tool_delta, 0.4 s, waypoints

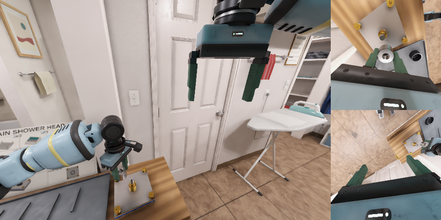R 117 57 234, 0 100 0, -100 0 3, 110. L -181 401 328, 0 100 0, -33 0 -95, 41. Base. Camera 544, 0 36 93, 100 0 0

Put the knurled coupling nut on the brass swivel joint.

R500501500 L530480506500501496490 B500500500
